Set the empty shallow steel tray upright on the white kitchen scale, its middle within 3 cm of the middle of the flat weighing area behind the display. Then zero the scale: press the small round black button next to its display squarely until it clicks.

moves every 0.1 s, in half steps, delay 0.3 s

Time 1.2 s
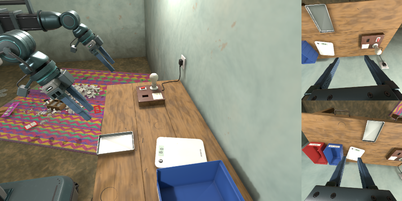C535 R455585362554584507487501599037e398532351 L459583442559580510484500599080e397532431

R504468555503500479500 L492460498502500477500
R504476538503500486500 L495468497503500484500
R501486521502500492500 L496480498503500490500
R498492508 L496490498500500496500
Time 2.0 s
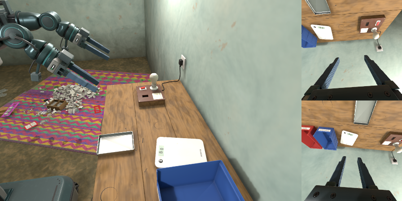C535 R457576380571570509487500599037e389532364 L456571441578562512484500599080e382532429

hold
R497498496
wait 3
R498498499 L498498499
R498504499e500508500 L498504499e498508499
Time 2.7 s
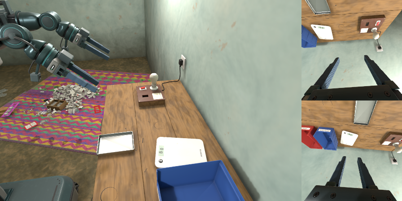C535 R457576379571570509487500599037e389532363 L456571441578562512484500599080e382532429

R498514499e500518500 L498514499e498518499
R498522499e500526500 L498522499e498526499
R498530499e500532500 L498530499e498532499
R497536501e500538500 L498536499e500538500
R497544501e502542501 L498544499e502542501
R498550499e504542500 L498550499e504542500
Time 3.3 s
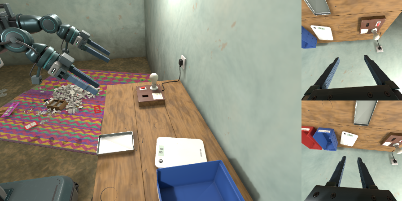C535 R457580379571570509487500599037e389537363 L456575441578562512484500599080e383537429

R498552499e506544501 L498552499e504544500
R498550499e504542500 L498550499e503542499
R498548499e502542501 L497548501e502542501
R500546500e502542501 L497546501e500542500
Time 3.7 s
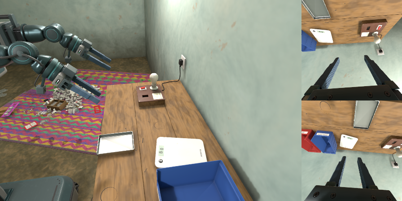C535 R457590379570571509487500599037e390547364 L456585441577563512484500599080e383547429

R500546500e500542500 L498544499e500542500
R498548499e502542501 L498548499e501542498
R498548499e500542500 L498548499e503542499
R498548499e500542500 L498548499e503542499
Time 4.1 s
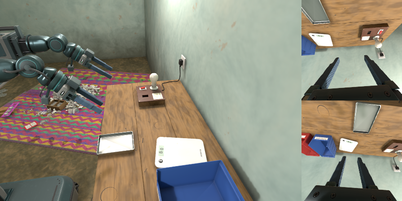C535 R457601380570571509487500599037e390557364 L456596441577563512484500599080e383557429

R498548499e500542500 L498546499e500542500
R498548499e500544500 L498548499e500544500
R498544499e500542500 L498544499e500542500
R498544499e500542500 L498544499e500542500
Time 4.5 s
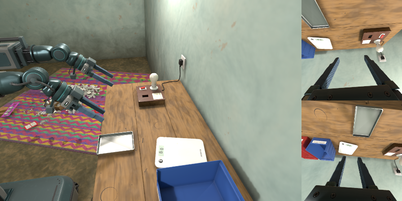C535 R457609379570571509487500599037e390565364 L456604441577563512484500599080e383565429

R498546499e500542500 L498546499e500542500
R498546499e502542501 L500546500e502542501
R498550499e502542501 L500548500e502542501
R498548499e502542501 L497548501e500542500
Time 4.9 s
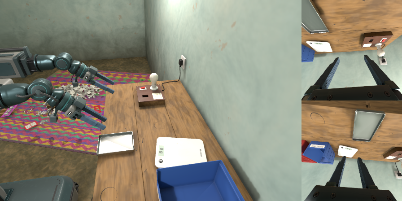C535 R457619379570571509487500599037e390575364 L456614441577563512484500599080e383575429

R500546500e500542500 L497546501e498542499
R500546500e500542500 L498546499e500542500
R497546501e500542500 L498546499e501542498
R497546501e500542500 L498546499e501542498
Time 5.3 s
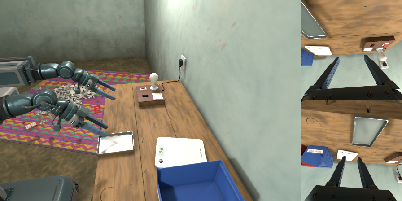C535 R457629379570571509487500599037e390585364 L456624441577563512484500599080e383585429

R498546499e500542500 L498546499e500542500
R498548499e502542501 L498546499e501542498
R498548499e502542501 L498546499e503542499
R500546500e500542500 L500544500e500542500
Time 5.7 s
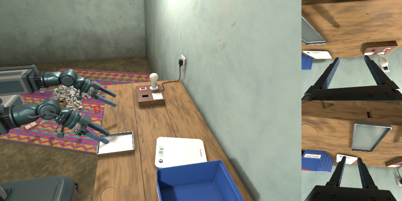C535 R456639380570571509487500599037e390595364 L456634441577563512484500599080e383595429

R500540500e498542499 L500540500e498542499
R498530499e494540499 L498530499e496540500
R498520499e496528500 L498520499e496528498
R498512499e498514499 L498510499e498514499
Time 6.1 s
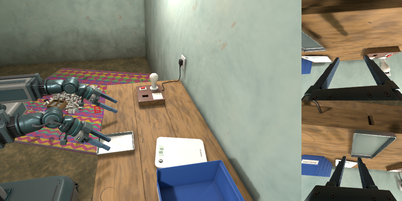C535 R457650379570571509487500599037e390607364 L456645441577563512484500599080e383607429

Re500506500 Le500506500
hold
L498498499
hold
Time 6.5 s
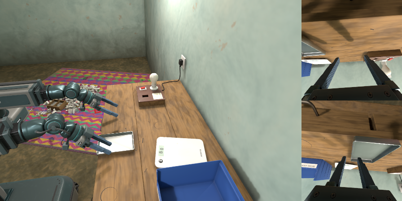C535 R457655379571570509487500599037e389611363 L456650441578561512484500599080e382611429

hold
R506506501498500504500
R515516501497500510500
R521522502499500515500 L499498502
R521526502498500517500
R520520501497500514500
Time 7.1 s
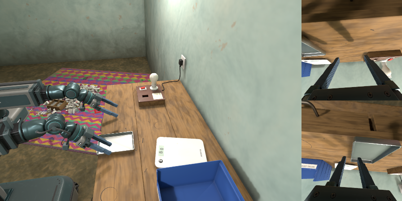C535 R457656379570571509487500599037e391611364 L456650441578562512484500599080e382611429

R513514500497500510500
R504506500499500506500
hold
hold
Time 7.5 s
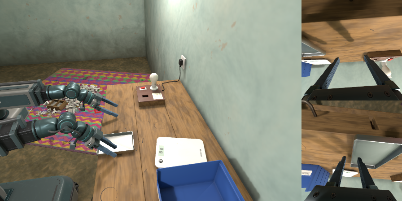C535 R462661380560579508487500599037e402611366 L456650441578562512484500599080e382611429

R498498499501500498464
hold
hold
hold
hold
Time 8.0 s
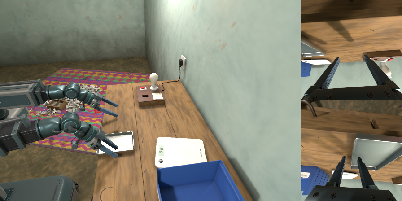C535 R463662380559581508487500599037e403611366 L456650441578562512484500599080e382611429

hold
hold
hold
hold
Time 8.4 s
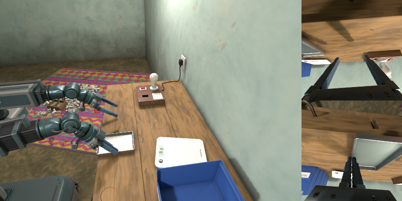C535 R463662380559580508487500599003e403611366 L456650441578562512484500599080e382611429

hold
R498492499 L498492499
R498480499e498484499 L498480499e499484497
R500464500e500468500 L498464499e499468497
R500454500500500500500e500458500 L498454499e500458500
R498456499e500458500 L498456499e500458500
R497468501e498470499 L498468499e500470500
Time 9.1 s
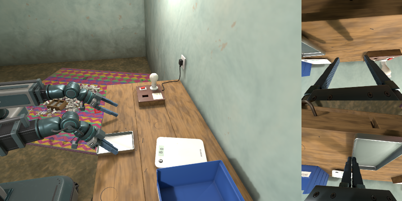C535 R463659380559580508487500599002e403607366 L456647441578561512484500599080e382607429

hold
R498496499
hold
hold
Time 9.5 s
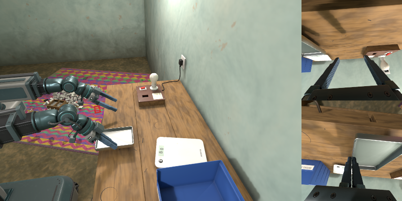C535 R463652380559580507487501599002e403601366 L456640441578562512484500599080e382601429

R528498493500502500500
R558498486500504500500
R583498480502508501500
R594496477503508499500
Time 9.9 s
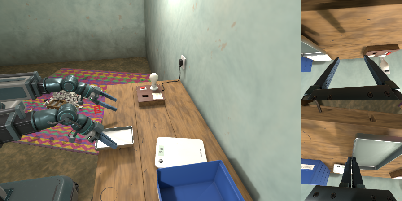C535 R463652380559580507487501599002e403601366 L456640441578562512484500599080e382601429

R601496476501508498500
R601496476500510500500
R600496477500510500500
R599496475500508500500
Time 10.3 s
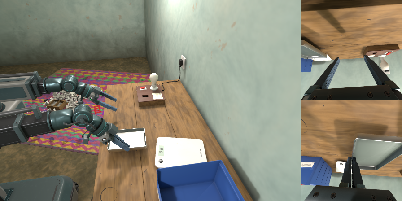C535 R480652376559580505491500600002e419601365 L456640441578562512484500599080e382601429

R599496475500508500500
R598496476501510498500
R598496476501510498500
R598496476500508500500
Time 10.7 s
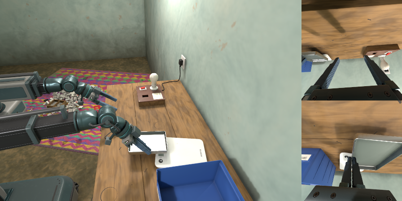C535 R506652371559581501499500600002e447601364 L456640441578562512484500599080e382601429

R588496478500508500500
R576494481501508498500
R555494487
R538496490500502500500
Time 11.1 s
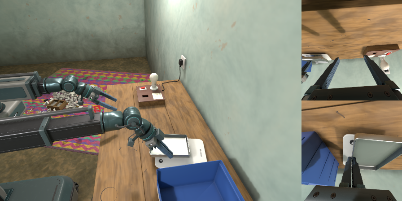C535 R528652366559581496506500600002e469601362 L456640441578562512484500599080e382601429

R519496494500502500500
hold
R497494501
hold
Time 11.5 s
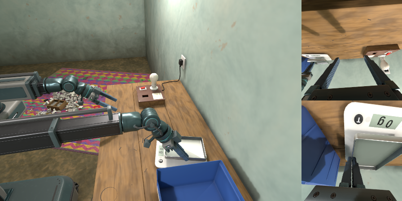C535 R539652363559581495509500600002e478601361 L456640441578562512484500599080e382601429

hold
hold
hold
hold
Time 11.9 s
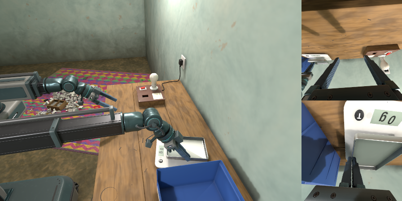C535 R540652363559581494510500600002e478601362 L456640441578562512484500599080e382601429

hold
R497500501 L500500500
R497510501e500516500 L500512500e500516500
R500522500e500528500 L498524499e500528500
R500524500e500530500 L497526501e498530499
R498514499e500518500 L497514501e500518500
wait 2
